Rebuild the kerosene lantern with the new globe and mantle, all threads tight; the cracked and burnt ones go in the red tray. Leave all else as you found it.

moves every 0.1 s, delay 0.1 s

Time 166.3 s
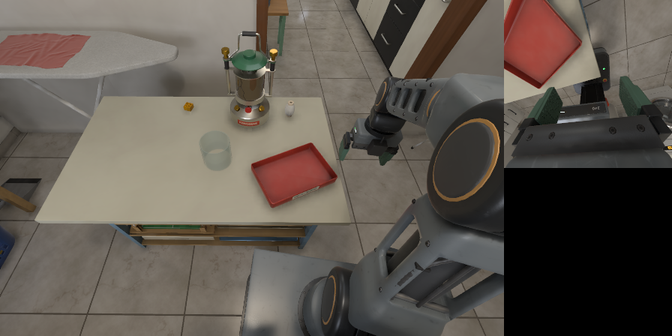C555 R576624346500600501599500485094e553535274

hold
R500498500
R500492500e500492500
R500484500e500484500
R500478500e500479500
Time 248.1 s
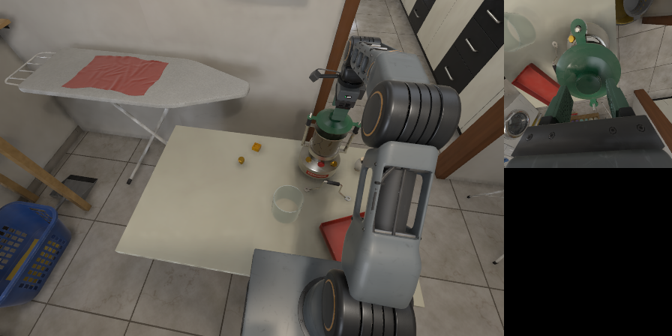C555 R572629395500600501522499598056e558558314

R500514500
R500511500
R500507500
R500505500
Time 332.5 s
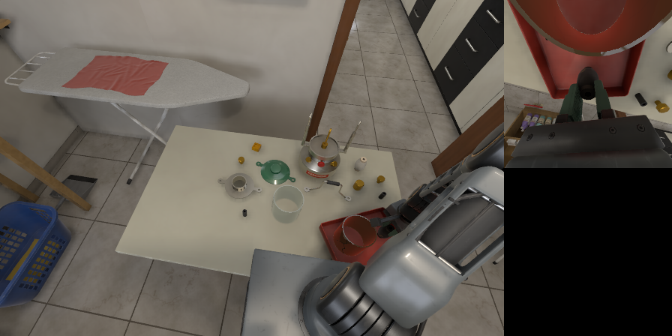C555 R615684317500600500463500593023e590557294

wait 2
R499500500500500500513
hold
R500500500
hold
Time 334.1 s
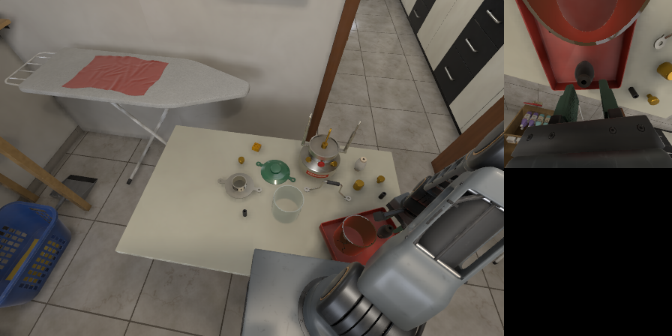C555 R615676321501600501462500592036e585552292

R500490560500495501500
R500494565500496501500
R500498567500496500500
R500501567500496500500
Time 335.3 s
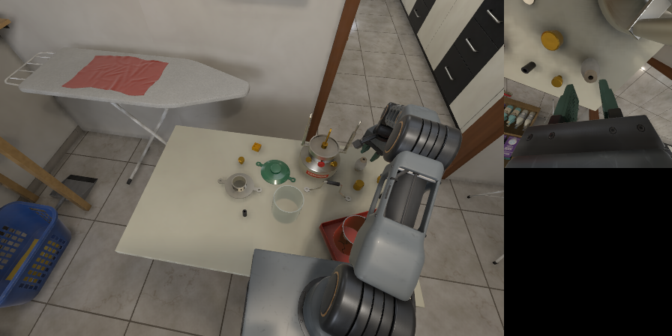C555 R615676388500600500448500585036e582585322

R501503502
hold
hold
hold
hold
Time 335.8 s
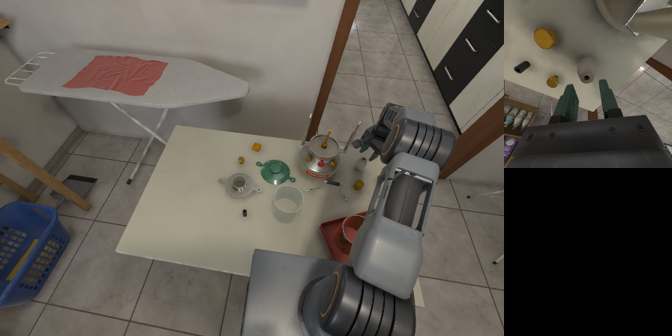C555 R615678389500600501448499585036e582587323

R497507497
R494514495
R494516496
R497513498
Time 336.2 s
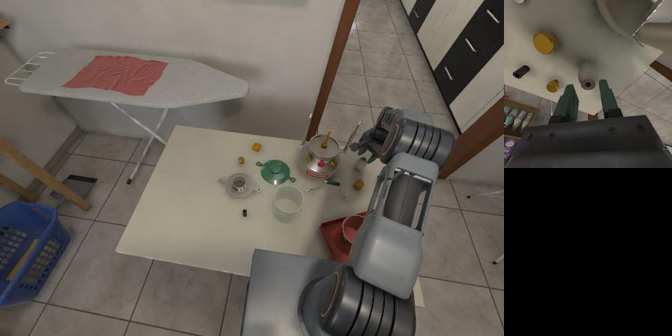C555 R614681388500600501448499585036e582587323

R500509499
R500505500
hold
hold
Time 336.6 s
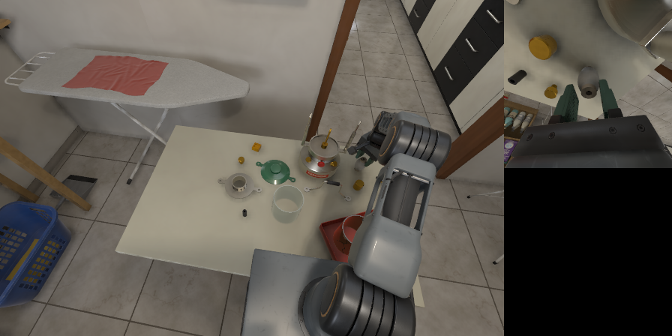C555 R613685388500600501448499585036e582589324

R500500500500499500497
hold
hold
R500500500500500500497
hold
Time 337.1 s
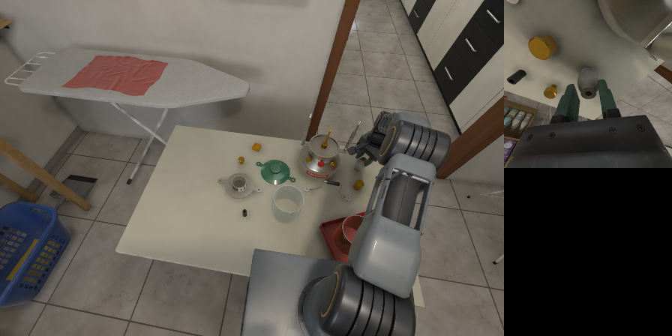C555 R613685388500600501447499585033e582589324

R500500500500500500497
hold
R500500500500500500497
hold
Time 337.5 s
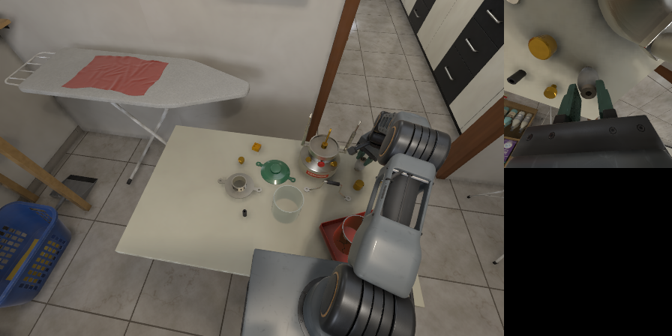C555 R613685388500600501447499585027e582589324

R500500500500500500497
hold
R500500500500500500497
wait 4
R500494500
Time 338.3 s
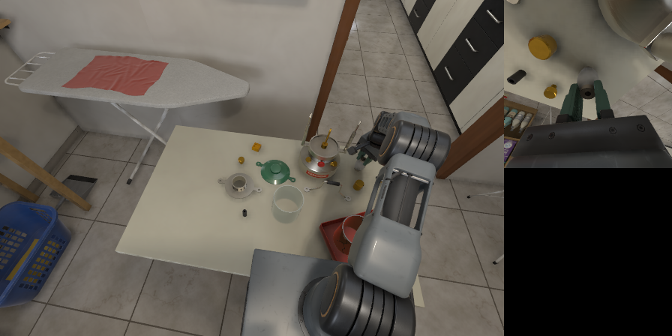C555 R613685388500600501447499585022e582589324

R500486500
R501469500
R501453500
R500440500
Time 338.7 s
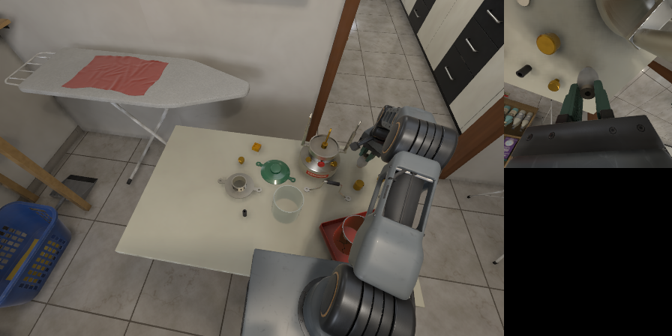C555 R613676388500600501447499585022e581585323

R500435500
R500433501
R499434501
R496438501
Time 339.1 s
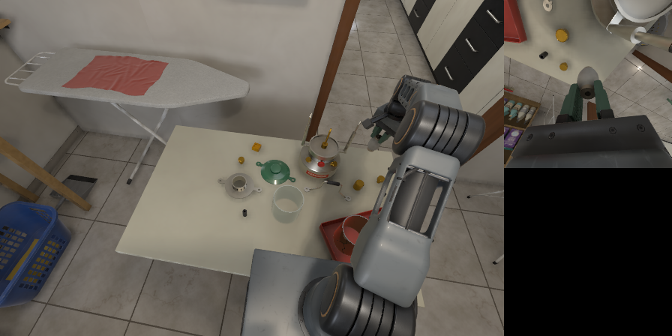C555 R613648388500600501447499585022e578571317

R492443502
R485451503499499500500
R479457504499498500500
R472465505500498500500
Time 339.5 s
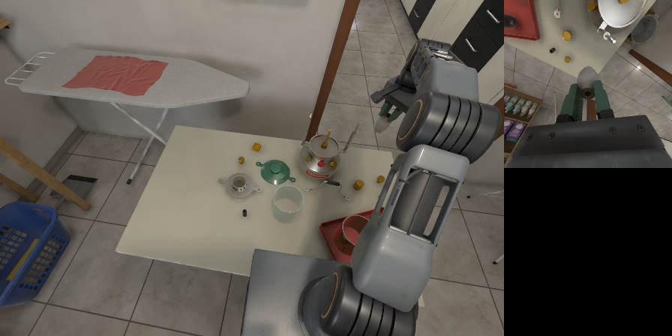C555 R609625389500600500446500584022e574563313

R466472506500498500500
R460483507500498500500
R455492508500498500500
R451503508500498500500
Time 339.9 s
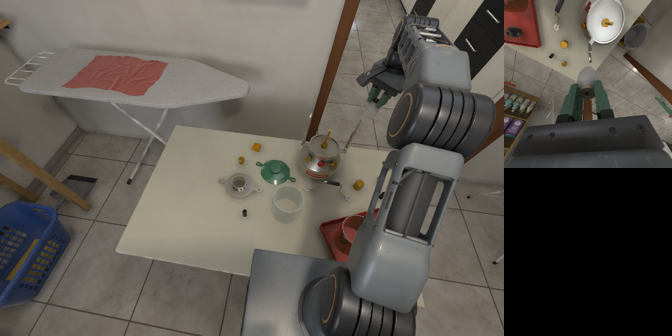C555 R594615391500600501444500583022e567559311

R451512508500497500500
R458521507500497501500
R469526505500498501500
R484525502
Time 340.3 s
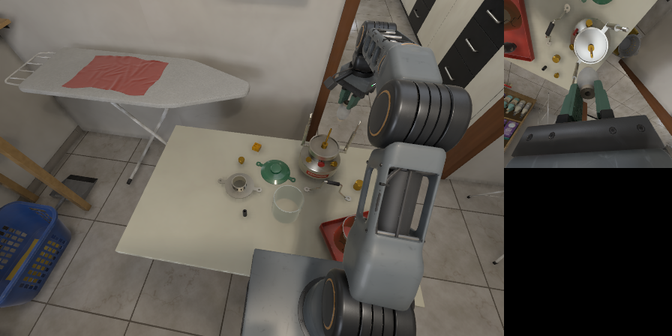C555 R575621395500600501440500580022e559557312

R494520501
R499513500
R500508500
hold
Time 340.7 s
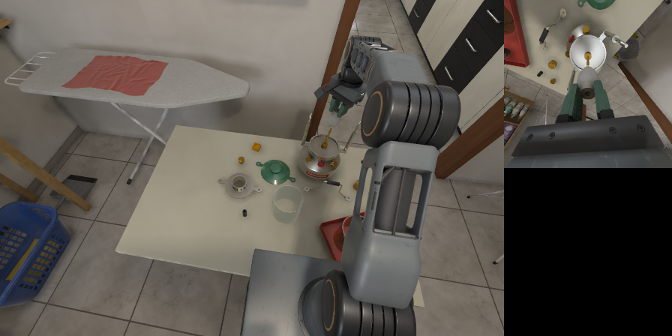C555 R572629395500600501440499580022e558558314

hold
hold
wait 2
R500501500
R501502499
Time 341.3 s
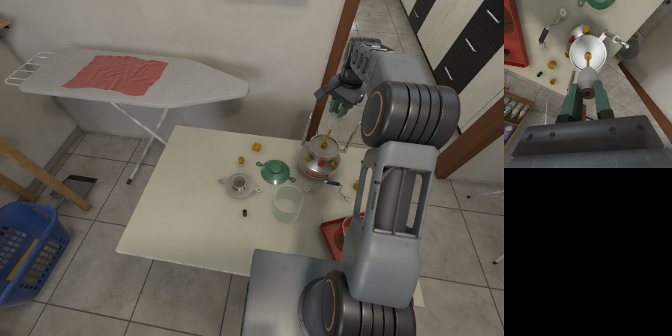C555 R572629395500600501440499580022e558559314

R501504499
R500504500
R500505500
R500506500
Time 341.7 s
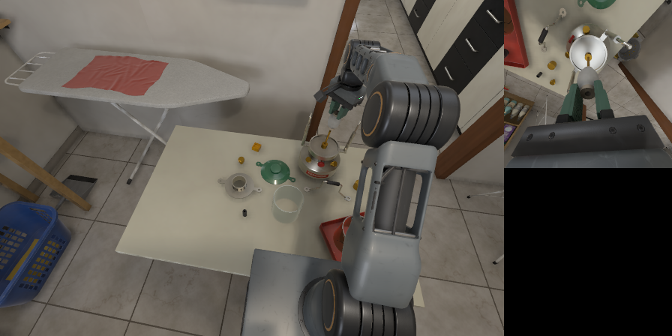C555 R572631395500600501440499580022e558559314

R500506500
R500506500
R500506500
R500506500
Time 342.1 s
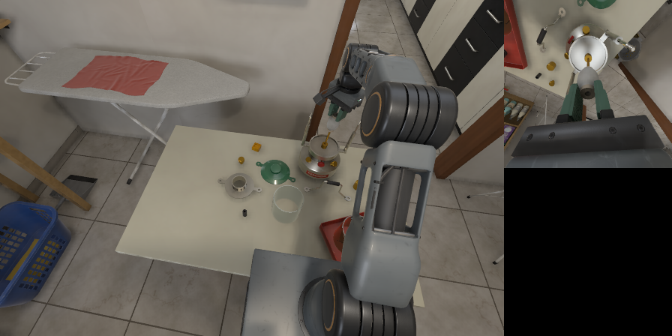C555 R572633395500600501440499580022e558559315

R500506500
R500505500
R500505500
R500505500
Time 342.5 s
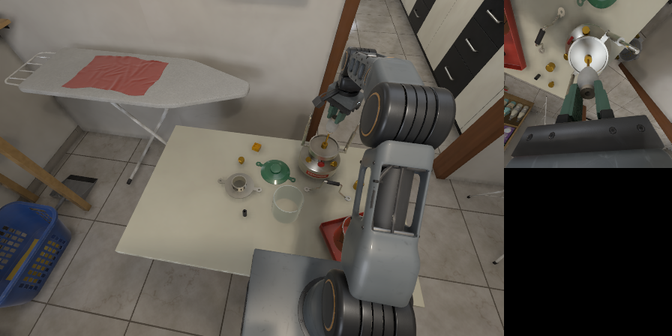C555 R572636395500600501440499580022e558560315

R500505500
R500505500500499499500
R500506500
R500506500500500500500
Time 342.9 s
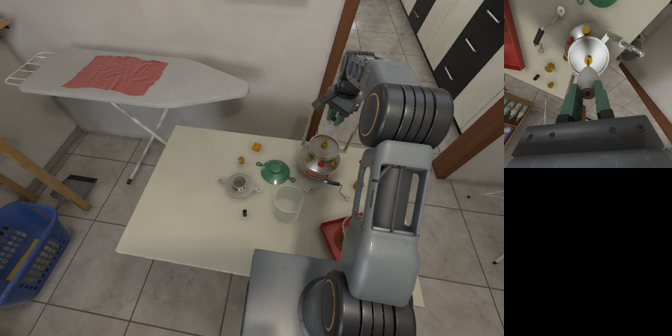C555 R572638395500600501439500580022e558561316

R500506500
R500506499
R500506499
R500505500
